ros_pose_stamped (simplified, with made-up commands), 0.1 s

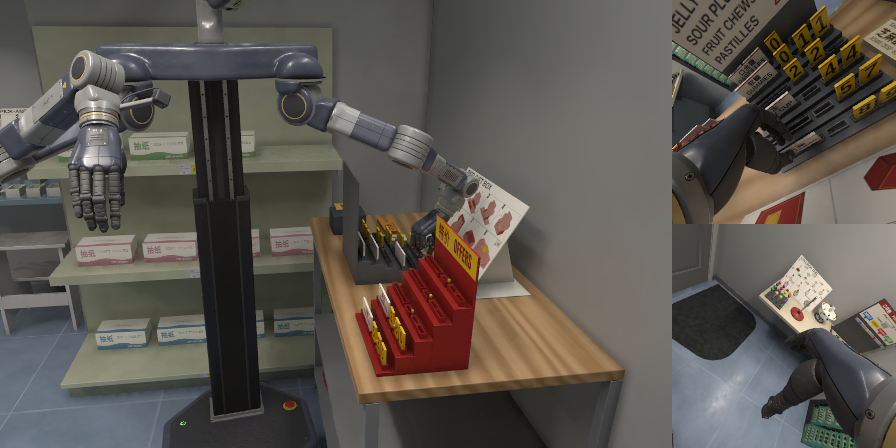R 532 -191 415, 0 0 -100, 100 0 0, 96, tips 15 -12 123, 21 106 124, 4 106 125, -13 107 122, -28 104 102. L 85 583 69, 1 9 -100, 12 99 9, 13, tips 15 -33 124, 23 -61 125, 6 -61 126, -10 -41 66, -21 -40 59. Base. Camera 1415 -47 700, -91 24 -35, 25 97 1
right_pose: {position: {x: 0.5319, y: -0.1914, z: 0.4147}, orientation: {x: -0.707, y: -0.707, z: 0.001, w: 0.001}}
right_gripper: {position: 0.0960}
right_thumb: {thumb_x: 0.0149, thumb_y: -0.0120, thumb_z: 0.1231}
right_index: {index_x: 0.0211, index_y: 0.1056, index_z: 0.1242}
right_middle: {middle_x: 0.0039, middle_y: 0.1063, middle_z: 0.1253}
right_ring: {ring_x: -0.0126, ring_y: 0.1067, ring_z: 0.1216}
right_little: {little_x: -0.0281, little_y: 0.1044, little_z: 0.1022}
left_pose: {position: {x: 0.0851, y: 0.5826, z: 0.0690}, orientation: {x: 0.060, y: 0.997, z: 0.044, w: 0.003}}
left_gripper: {position: 0.0125}
left_thumb: {thumb_x: 0.0152, thumb_y: -0.0333, thumb_z: 0.1240}
left_index: {index_x: 0.0235, index_y: -0.0606, index_z: 0.1251}
left_middle: {middle_x: 0.0062, middle_y: -0.0611, middle_z: 0.1258}
left_ring: {ring_x: -0.0098, ring_y: -0.0405, ring_z: 0.0657}
left_little: {little_x: -0.0210, little_y: -0.0396, little_z: 0.0593}
base: {forward: 0.0000, left: 0.0000, turn_left: 0.000}

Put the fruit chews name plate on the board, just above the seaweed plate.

right_pose: {position: {x: 0.5321, y: -0.1913, z: 0.4147}, orientation: {x: -0.707, y: -0.707, z: 0.000, w: 0.001}}
left_pose: {position: {x: 0.0855, y: 0.5825, z: 0.0577}, orientation: {x: 0.060, y: 0.997, z: 0.044, w: 0.003}}
left_gripper: {position: 0.0126}
left_thumb: {thumb_x: 0.0149, thumb_y: -0.0334, thumb_z: 0.1240}
left_index: {index_x: 0.0234, index_y: -0.0598, index_z: 0.1258}
left_middle: {middle_x: 0.0062, middle_y: -0.0612, middle_z: 0.1258}
left_ring: {ring_x: -0.0098, ring_y: -0.0405, ring_z: 0.0653}
left_little: {little_x: -0.0207, little_y: -0.0395, little_z: 0.0593}
base: {forward: 0.0000, left: 0.0001, turn_left: 0.000}
